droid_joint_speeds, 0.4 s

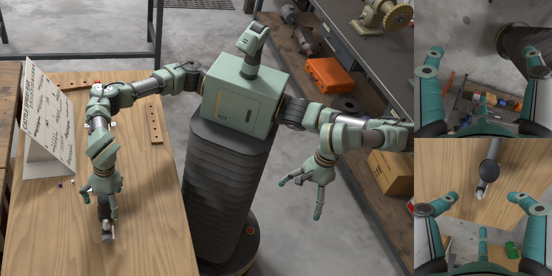R joints 97 31 -83 69 -134 127 59, 605 -234 1086, 1 0 -100, -41 91 0, 98, tips 0 -57 146, 49 28 146, -49 28 146. L joints 143 59 -115 111 -103 126 -85, 380 327 1215, 0 0 -100, 0 -100 0, 142, tips 0 82 147, 71 -41 147, -71 -41 147. Torso joints 397. Base. Camera 1237 218 2154, -69 -19 -70, -38 92 13

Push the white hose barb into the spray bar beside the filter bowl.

[0.06, 0.32, 0.20, 0.86, -0.02, 0.35, 0.35, 0.30, 0.000, 0.000, 0.000, 0.000, 0.000, 0.000, 0.000, 0.000, 0.000, 0.00, 0.00, 0.00, 0.00, 0.00, 0.00, 0.00, 0.00, 0.000, 0.000, 0.000, 0.000, 0.000, 0.000, 0.000, 0.000, 0.000, 0.000, 0.000, 0.000, 0.000]
